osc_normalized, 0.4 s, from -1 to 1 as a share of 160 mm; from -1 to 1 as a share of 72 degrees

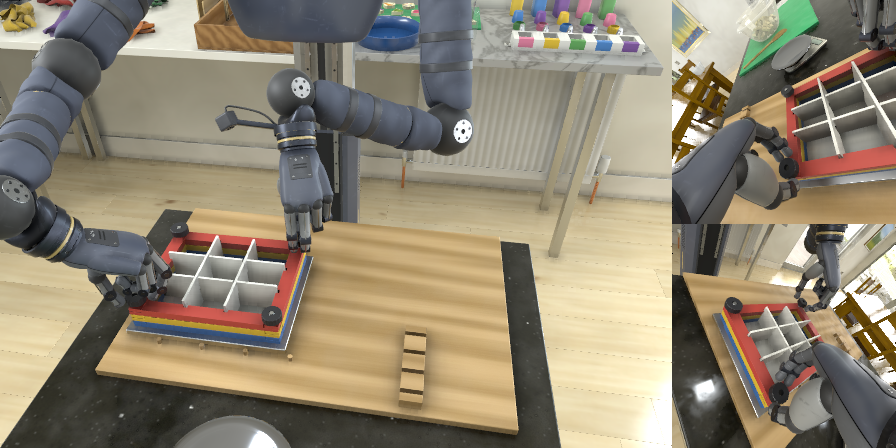R 578 -165 82, 0 0 -100, -54 84 0, 29, tips 15 24 125, 23 69 126, 7 69 125, -10 40 66, -21 39 60. L 423 38 82, 0 0 -100, -95 -32 0, 29, tips 15 -25 124, 23 -69 125, 6 -69 125, -10 -40 66, -21 -39 60. Base. Camera 1074 203 635, -77 -12 -62, -14 99 -2

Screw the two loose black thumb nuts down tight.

[0.002, -0.001, 0.001, 0.001, 0.000, -0.015, 0.84, 0.001, 0.028, -0.002, 0.000, -0.051, 0.000, 0.000, -0.038, 0.001, 0.000, 0.000, 0.000, 0.000, 0.000, 0.000, 0.000, 0.000, 0.000, -0.002, -0.001, -0.013, 0.59, 0.001, -0.030, 0.000, -0.005, 0.030, 0.000, 0.000, 0.029, 0.000, 0.000, 0.000, 0.000, 0.000, 0.000, 0.000, 0.000, 0.000, 0.000]
